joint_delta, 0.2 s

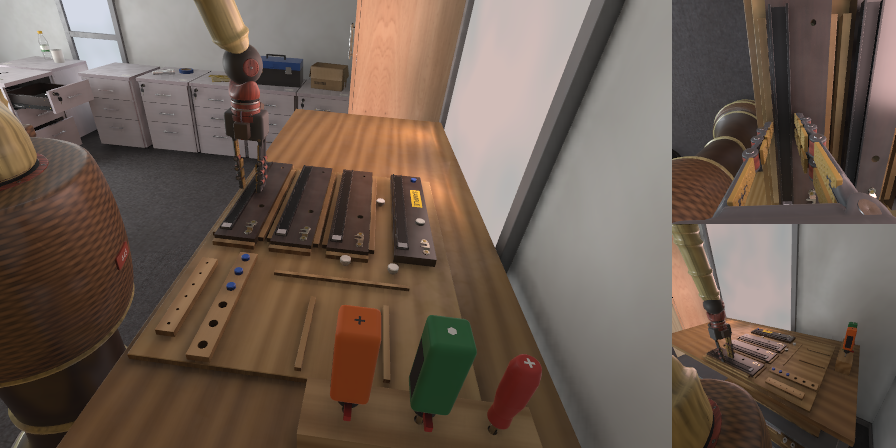R joints -28 17 37 103 1 23 133, 449 227 56, 0 0 -100, 96 -28 0, 35. Torso joints 279. Base. Camera 494 -615 487, 18 81 -55, 98 -17 6

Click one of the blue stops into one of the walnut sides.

R500499499500499502501499 B500500500
